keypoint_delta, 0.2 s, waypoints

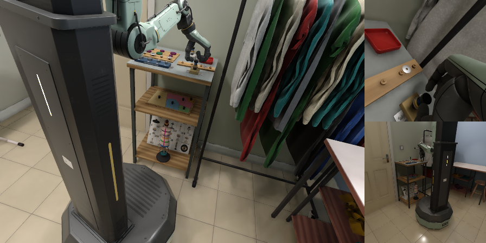R 116 333 952, 0 100 0, 98 0 20, 16, tips 22 31 129, 23 81 131, 8 52 90, -14 48 80. Base. Camera 1209, 8 60 80, 99 -13 0

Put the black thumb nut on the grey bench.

R500500500507500501493500498t500505500i500495500m501500500r500501500
